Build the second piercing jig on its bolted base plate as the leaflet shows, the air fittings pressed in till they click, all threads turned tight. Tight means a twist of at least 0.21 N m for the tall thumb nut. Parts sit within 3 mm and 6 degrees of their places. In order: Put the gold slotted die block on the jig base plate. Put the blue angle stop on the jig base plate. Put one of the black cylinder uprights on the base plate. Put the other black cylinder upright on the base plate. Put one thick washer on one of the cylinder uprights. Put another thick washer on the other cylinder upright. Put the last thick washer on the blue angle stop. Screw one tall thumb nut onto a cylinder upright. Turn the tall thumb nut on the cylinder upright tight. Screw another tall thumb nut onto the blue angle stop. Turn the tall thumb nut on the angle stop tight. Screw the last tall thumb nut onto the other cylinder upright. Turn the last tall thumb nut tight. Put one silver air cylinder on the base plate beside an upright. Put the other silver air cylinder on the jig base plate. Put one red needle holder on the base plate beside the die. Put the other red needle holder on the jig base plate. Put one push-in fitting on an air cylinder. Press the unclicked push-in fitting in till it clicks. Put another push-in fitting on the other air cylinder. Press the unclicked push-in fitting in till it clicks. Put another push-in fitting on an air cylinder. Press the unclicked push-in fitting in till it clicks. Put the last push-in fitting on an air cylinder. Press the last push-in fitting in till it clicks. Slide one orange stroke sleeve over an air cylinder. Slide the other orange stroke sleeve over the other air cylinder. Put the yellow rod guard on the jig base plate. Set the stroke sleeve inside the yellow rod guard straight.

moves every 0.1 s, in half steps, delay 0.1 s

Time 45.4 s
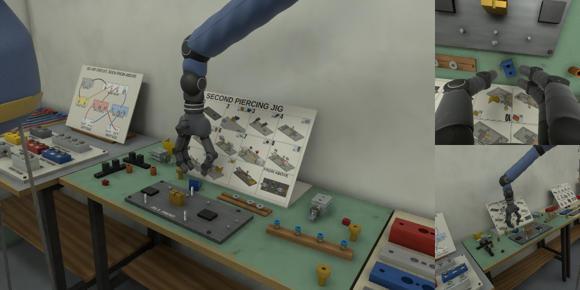C520 R483608513503600498414503552040t500468676i515531678m485530678e549464454

R499504504501456504500e502492498
R500508502502468502500
R500510502502478502500
hold
R498498498500498500500
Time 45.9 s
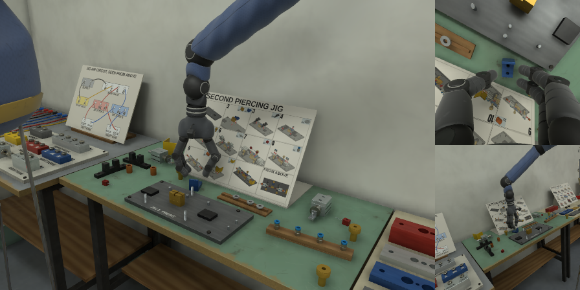C520 R484611514500600499402500521040t500468676i515531678m485530678e549463454

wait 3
R498498500
hold
hold
R496520497t500501500i500499500
R494542497502502498500t500502500i500498500m500499500
R496546497t500508498i500494499m500495499
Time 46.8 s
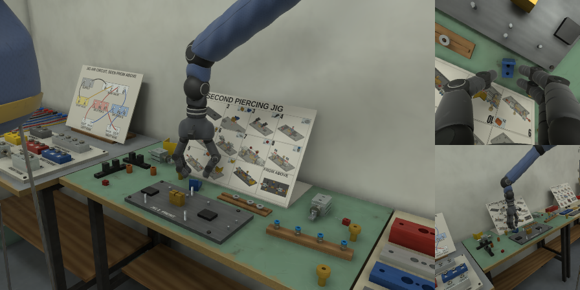C520 R484613514500600499402500521040t500468676i515530678m485530678e549465454

R498536498t500503500i500498500m500499500
R498518498t500499501i500501501m500500501
R496504497i500502501
R498500498500500500500t500497501i500502501
Ri500503501m500502501
